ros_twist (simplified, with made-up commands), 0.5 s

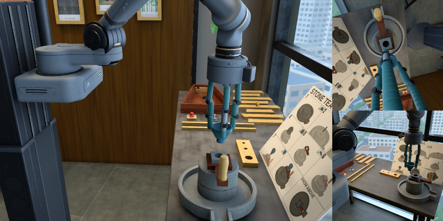R 581 -171 205, 0 0 -100, -88 -48 0, 56. Base. Camera 480 -914 545, -7 93 -37, 100 7 0

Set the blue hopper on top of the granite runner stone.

twist: {linear: {x: -0.012, y: -0.075, z: -0.016}, angular: {x: 0.00, y: 0.00, z: 0.00}}
gripper: {position: 0.052}
cmd_vel: {linear: {x: 0.000, y: 0.000}, angular: {z: 0.000}}
